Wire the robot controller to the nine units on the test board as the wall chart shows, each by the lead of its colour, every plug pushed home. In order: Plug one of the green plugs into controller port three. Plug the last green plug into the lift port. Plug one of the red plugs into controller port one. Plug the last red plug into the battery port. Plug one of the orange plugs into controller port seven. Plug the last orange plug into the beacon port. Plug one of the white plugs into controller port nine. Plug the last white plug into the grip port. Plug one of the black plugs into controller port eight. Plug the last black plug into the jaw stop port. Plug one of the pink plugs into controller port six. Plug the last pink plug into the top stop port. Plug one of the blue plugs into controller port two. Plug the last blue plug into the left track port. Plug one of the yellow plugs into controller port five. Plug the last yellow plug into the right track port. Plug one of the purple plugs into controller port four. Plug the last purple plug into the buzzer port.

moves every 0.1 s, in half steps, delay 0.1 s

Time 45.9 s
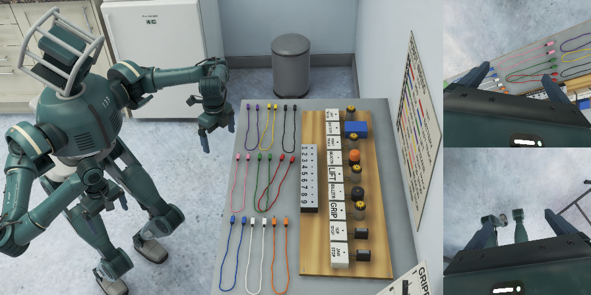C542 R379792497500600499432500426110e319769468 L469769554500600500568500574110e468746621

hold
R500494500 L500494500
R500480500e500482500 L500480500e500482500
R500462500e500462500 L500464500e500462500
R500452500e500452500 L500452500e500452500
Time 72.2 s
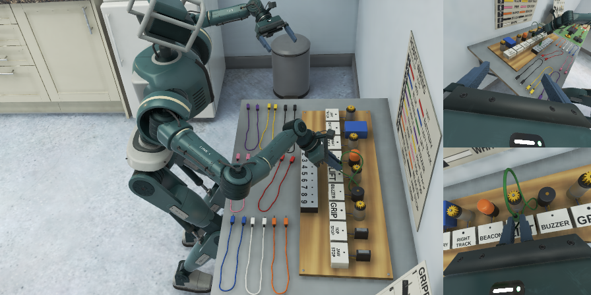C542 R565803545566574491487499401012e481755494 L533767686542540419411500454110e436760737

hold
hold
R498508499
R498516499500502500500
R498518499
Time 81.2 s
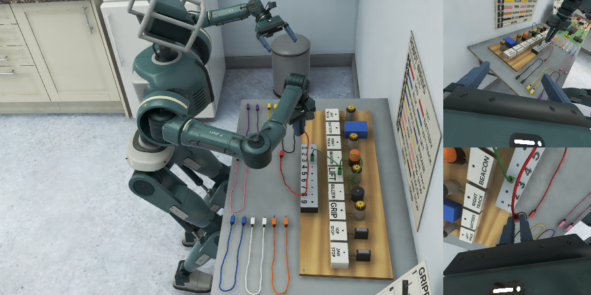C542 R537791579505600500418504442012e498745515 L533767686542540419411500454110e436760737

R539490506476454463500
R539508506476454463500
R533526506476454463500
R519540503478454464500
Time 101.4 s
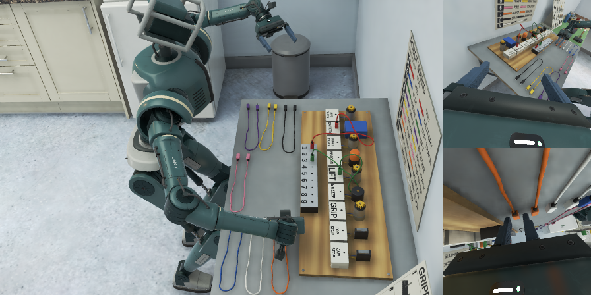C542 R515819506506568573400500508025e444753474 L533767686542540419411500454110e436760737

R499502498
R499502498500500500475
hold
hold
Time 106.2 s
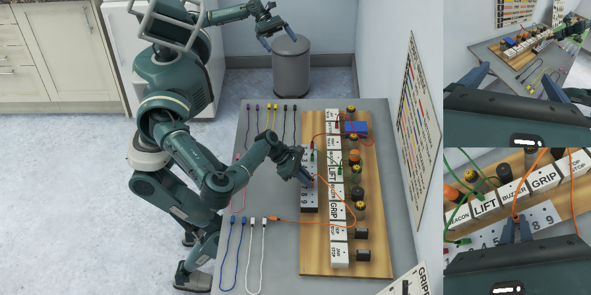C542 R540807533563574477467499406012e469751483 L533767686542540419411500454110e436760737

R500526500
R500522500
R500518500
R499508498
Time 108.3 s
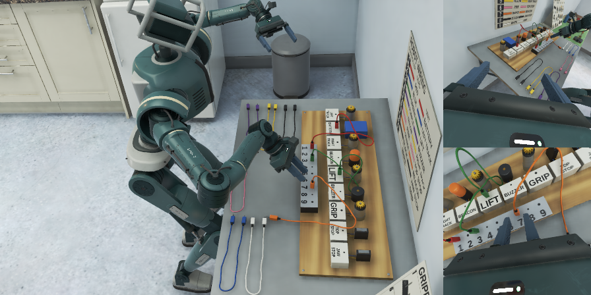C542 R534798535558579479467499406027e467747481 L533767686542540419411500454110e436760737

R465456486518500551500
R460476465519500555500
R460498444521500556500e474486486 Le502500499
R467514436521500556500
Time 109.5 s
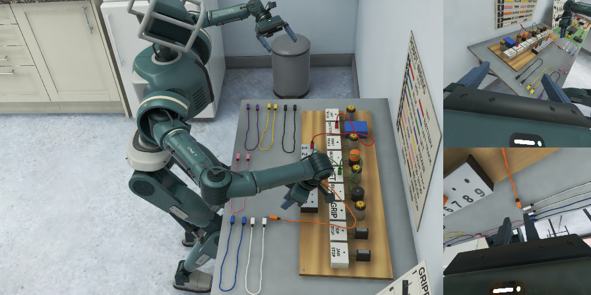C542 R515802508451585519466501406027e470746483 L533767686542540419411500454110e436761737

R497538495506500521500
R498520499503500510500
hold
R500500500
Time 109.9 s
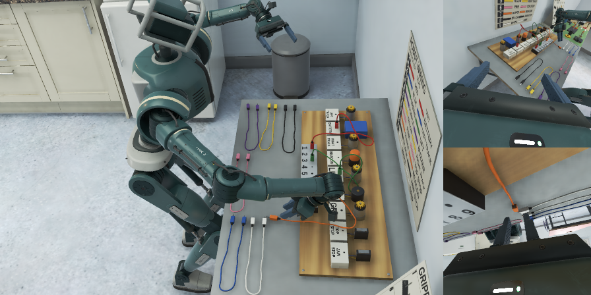C542 R514810506437574524466501406027e477752489 L533767686542540419411500454110e436761737

hold
hold
hold
R502500499
hold
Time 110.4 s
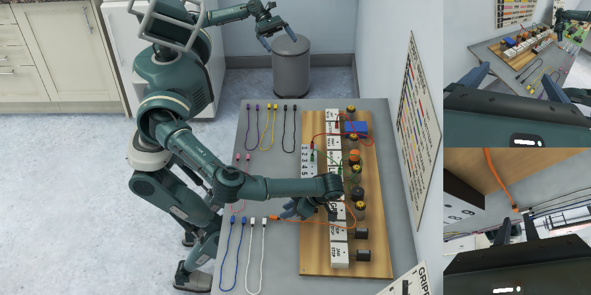C542 R514810506437574524466501406027e476752489 L533767686542540419411500454110e436761737

R502500499
hold
hold
R478518512498498501503
R459536523498496501500
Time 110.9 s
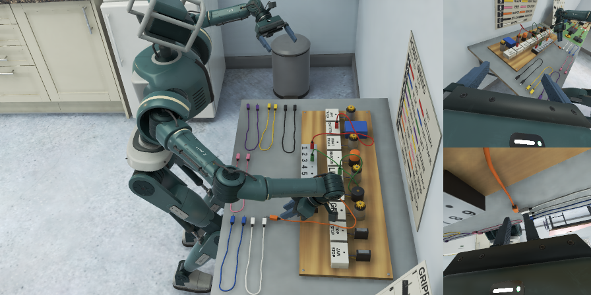C542 R514810506437574524466501406027e477752489 L533767686542540419411500454110e436761737

R456540520
R468534513500500500495e480504487
R483528507
R492522502
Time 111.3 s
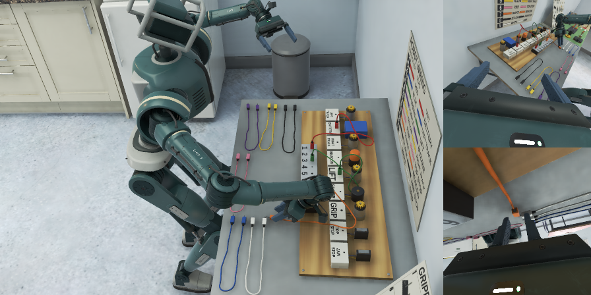C542 R507817510437574522467500406029e472754486 L533767686542540419411500454110e436761737

R498514501
R500508500
hold
hold
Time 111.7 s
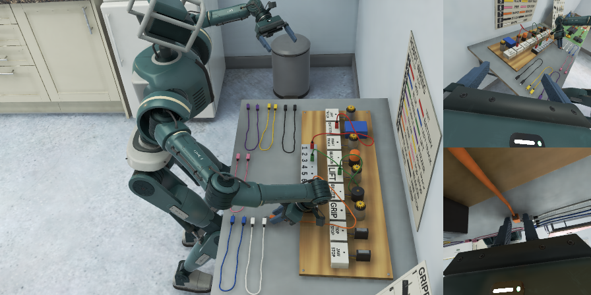C542 R506820510436574522467500406025e472755486 L533767686542540419411500454110e436761737

R500500500500500500475
hold
hold
hold
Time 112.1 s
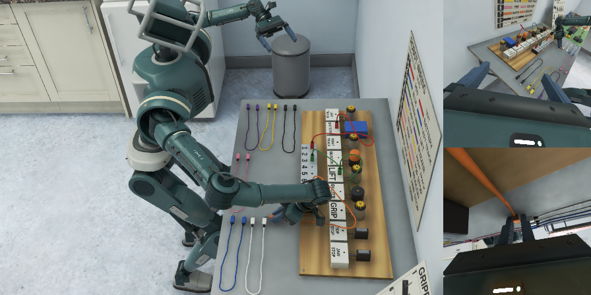C542 R506820510436574522467500406013e472755486 L533767686542540419411500454110e436761737

R500502500
R500504500
R500508500
hold
hold
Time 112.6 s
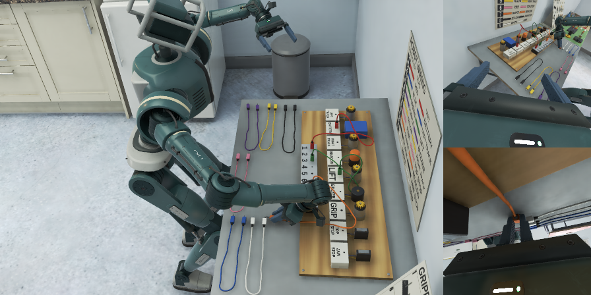C542 R506820510436574522467500406012e472755486 L533767686542540419411500454110e436761737

R500506500
R503488503498500494500
R506466507497498488500
R514438513494498479500
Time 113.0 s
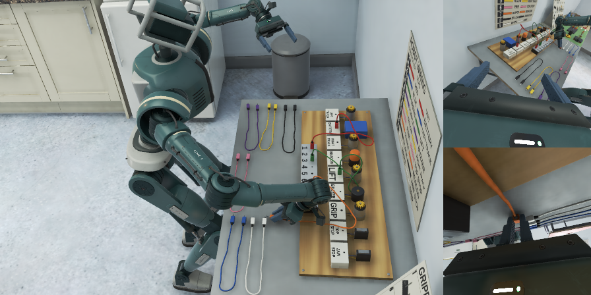C542 R506817511439576521468500405012e471753485 L533767686542540419411500454110e436761737

R522424521492498471500
R538420535493496465500
R552424548492496461500
R560430556491496459500
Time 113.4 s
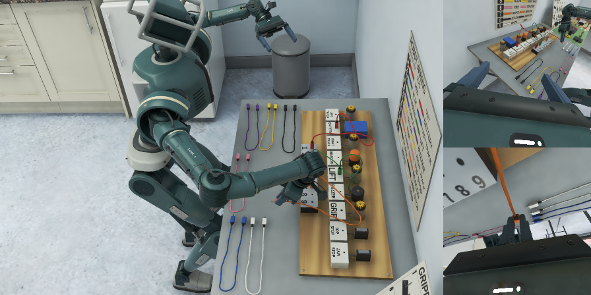C542 R512803516456588516470502405012e468747482 L533767686542540419411500454110e436761737

R561432558491496459500
R563432558491494459500
R565434559491496459500e528464520
R568442563491496459500
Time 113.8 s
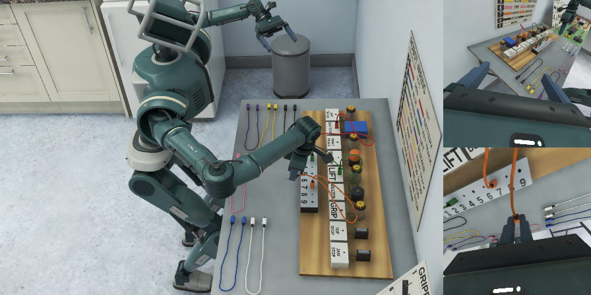C542 R525789528483598508474503403012e471741484 L533767686542540419411500454110e436761737

R571452566491496457500
R576470567491496457500
R579482572491494457500
R581494574491494457500
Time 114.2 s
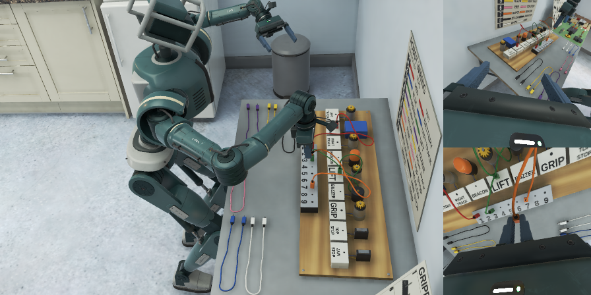C542 R541781542513599501478504403012e479736490 L533767686542540419411500454110e436761737

R581500574491496457500
R581504574491496457500
R581508572491496457500
R572530562491496457500
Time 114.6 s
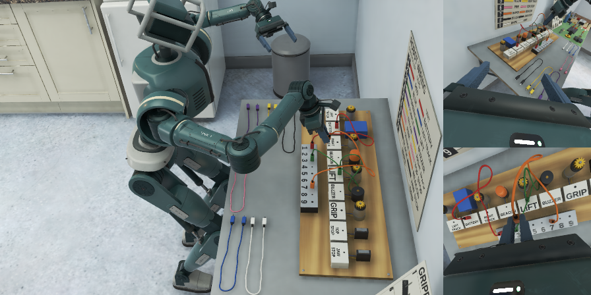C542 R558780557542591495482503402012e489735500 L533767686542540419411500454110e436761737

R558556549491496459500
R534572526492496463500
R512572507492496469500
R501564498494496477500
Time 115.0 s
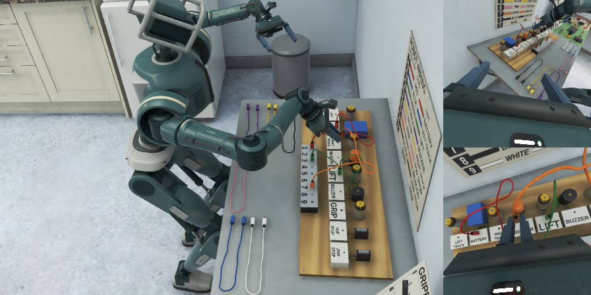C542 R568791566565575491486501401012e494741508 L533767686542540419411500454110e436761737

R499554496498498484500
R499542496497500490500
R498532499499500496500
R500516500
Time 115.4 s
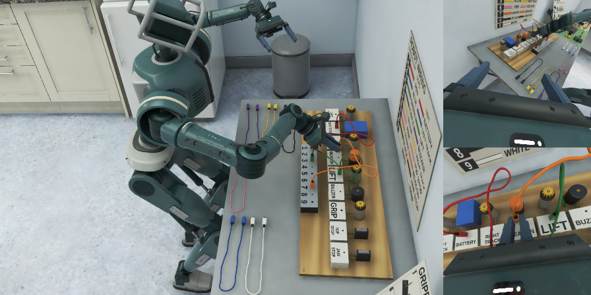C542 R568801565573568490487500401012e493749507 L533767686542540419411500454110e436761737

R499506498
R499502498
hold
hold
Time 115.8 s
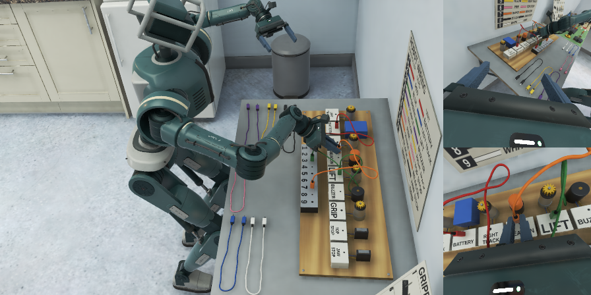C542 R568803565573568491487500401012e493750507 L533767686542540419411500454110e436761737

hold
hold
hold
hold
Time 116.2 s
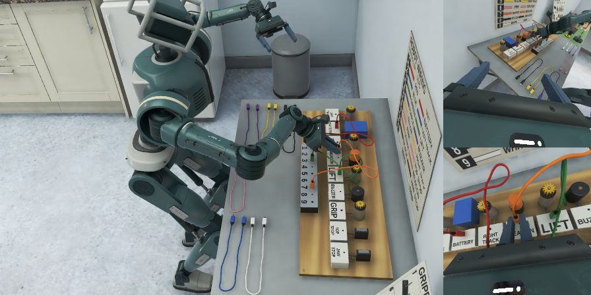C542 R568803565573568491487500401012e493750507 L533767686542540419411500454110e436761737

hold
hold
R500506500
R500514500498500501500
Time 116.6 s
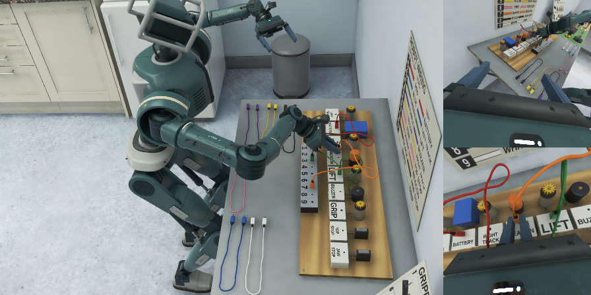C542 R568803565573568491487500401012e493750507 L533767686542540419411500454110e436761737

R500516500
R500512500
R500512500
R500512500
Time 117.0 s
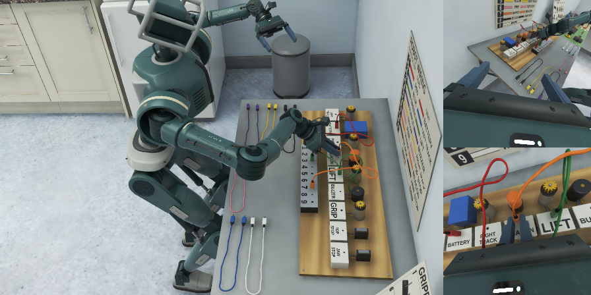C542 R568805565573568490487499401012e493751507 L533767686542540419411500454110e436761737

R500510500
hold
hold
hold
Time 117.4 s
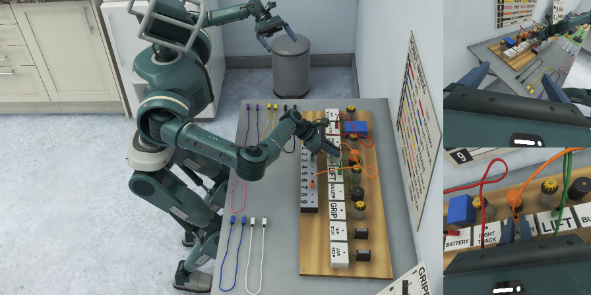C542 R568806565573568490487499401012e493752507 L533767686542540419411500454110e436761737

hold
hold
R502514499
R502524499
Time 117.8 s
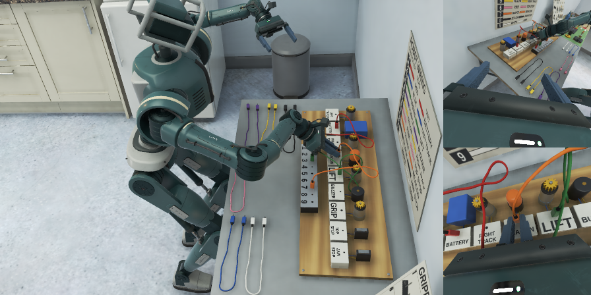C542 R568806565573568490487499401012e493752507 L533767686542540419411500454110e436761737

R502526499
R502528499
R502526499
R502518499
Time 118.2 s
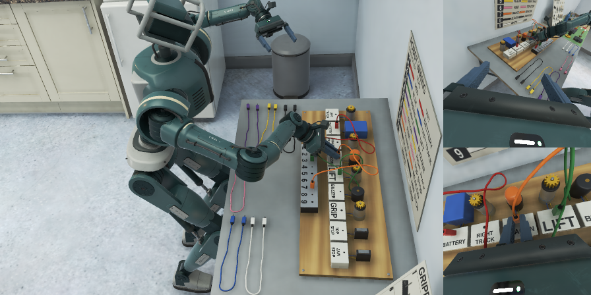C542 R568809565573568490487499401012e493753508 L532767686542540419411500454110e436761737

R500508500
R500498500
R500496500
hold
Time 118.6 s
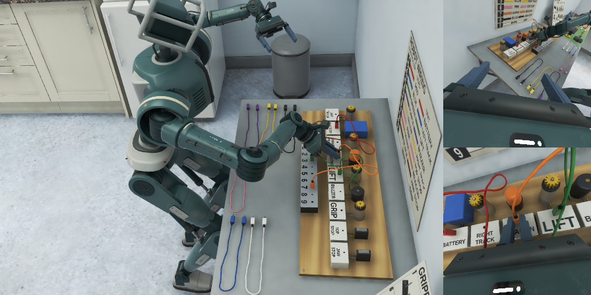C542 R568809565572568490487499401012e493753508 L533767686542540419411500454110e436761737

hold
R500496500499502498514
R500498500499502498511
hold
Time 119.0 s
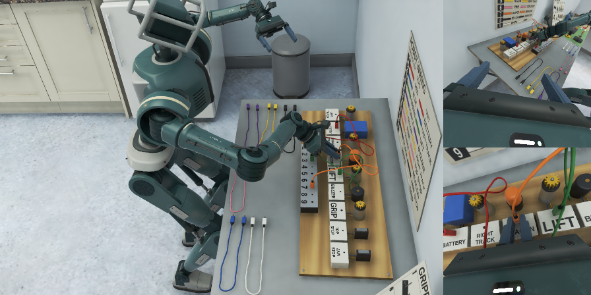C542 R568808565572568490487499401017e493753508 L533767686542540419411500454110e436761737

hold
R496496499
R486484502
R476466502
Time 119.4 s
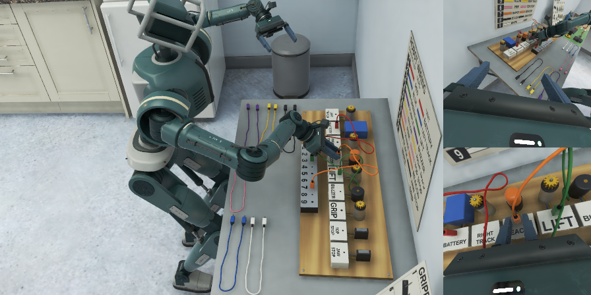C542 R567808565572568489487499401023e493752508 L533767686542540419411500454110e436761737

R468452504502502501500
R466442505510506506504
R466436505518514514500
R460432496526522522500
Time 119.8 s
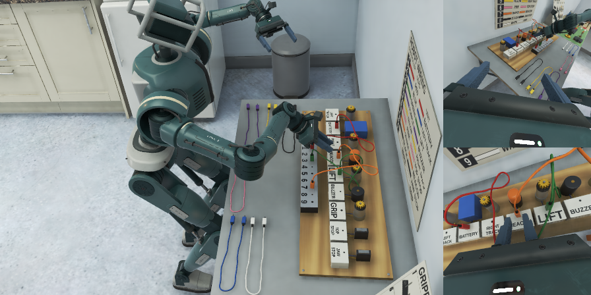C542 R561797566571570491484503401027e492748505 L533767686542540419411500454110e436761737

R447434481532528529500
R434448462537530530500
R423470442539532531500
R419494428539532531500
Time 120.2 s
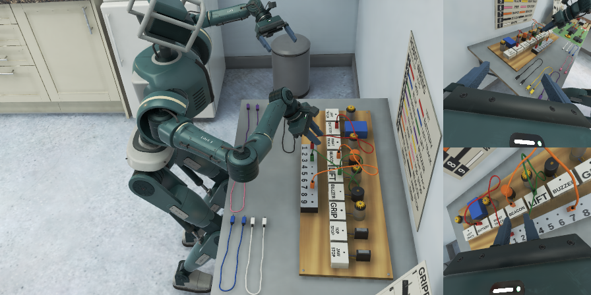C542 R549785561555584497463521410027e488742498 L533767686542540419411500454110e436761737

R421506420540532533500
R426512416540532533500
R432518415540534533500
R435522412539534531500e388500443
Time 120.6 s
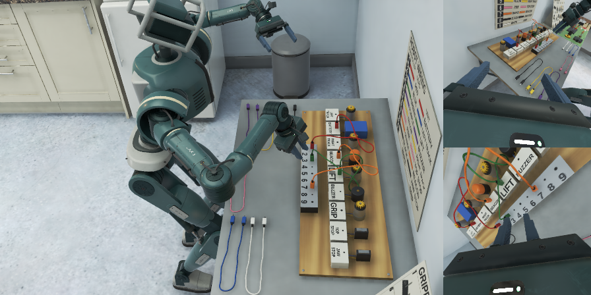C542 R533786545536593512438533429027e470744483 L533767686542540419411500454110e436761737

R437522411539532531500
R439522411539530531500
R439522411539532531500
R439522411537532532500
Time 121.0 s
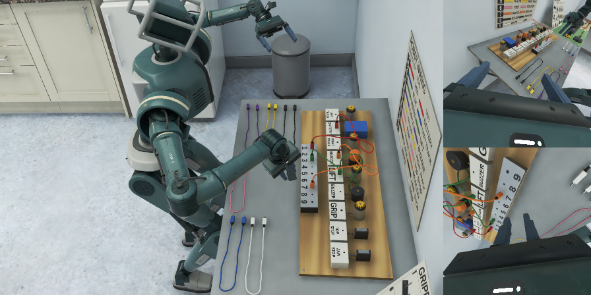C542 R520790527521593532417534456027e447744473 L533767686542540419411500454110e436761737

R440522414537530532500
R442522414537530530500
R442522414537530530500
R444528420537530530500
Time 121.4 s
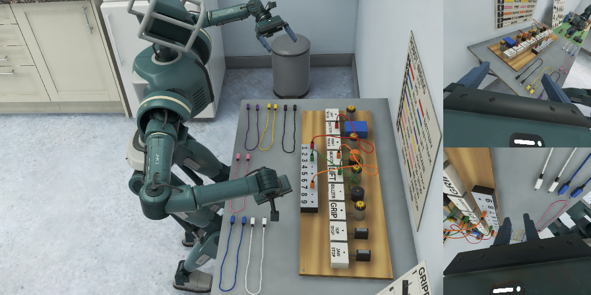C542 R507795509511584553404523484027e429743471 L533767686542540419411500454110e436761737

R450540428534528528500
R465552447529524523500
R482560472524520521500
R494552491516514514500
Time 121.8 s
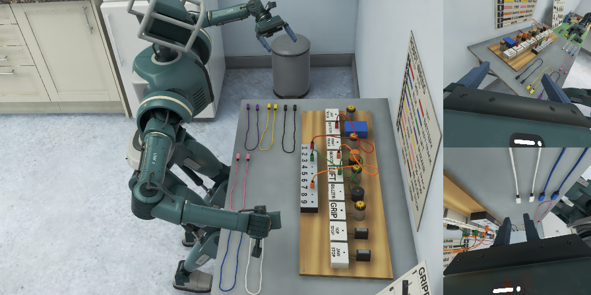C542 R498803495509571569400506507027e423742471 L533767686542540419411500454110e436761737

R500528500
hold
R500500500
hold
